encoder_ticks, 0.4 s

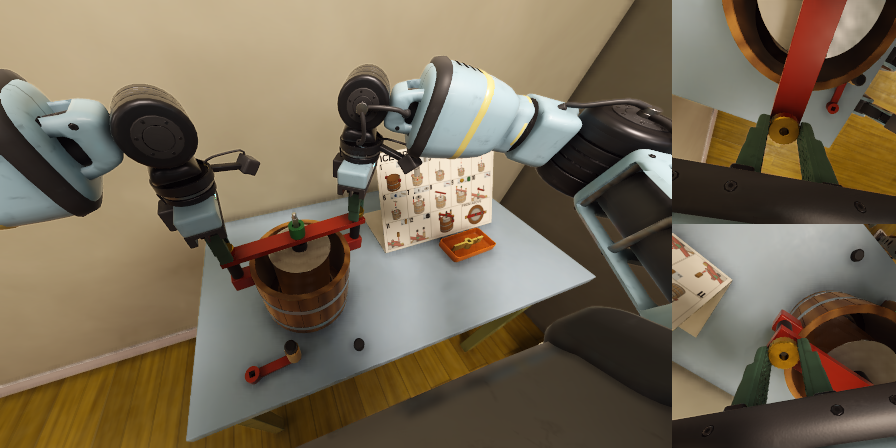R joints 126 36 -87 98 -83 97 -171, 519 -169 243, 0 -1 -100, -81 59 -1, 29. L joints 133 26 -95 99 103 -90 172, 491 88 244, 0 1 -100, -99 -17 0, 30. Torso joints 383. Base. Head -18 45. Camera 200 -24 548, 67 -21 -71, -30 -95 0
3480,2459,1064,3165,1098,3153,97,29,3560,2345,971,3177,3216,1025,4007,30,383,0,0,2048,1849,2560

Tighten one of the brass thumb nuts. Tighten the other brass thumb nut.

3481,2459,1063,3164,1099,3153,193,24,3552,2345,981,3178,3210,1018,3913,24,383,0,0,2048,1849,2560
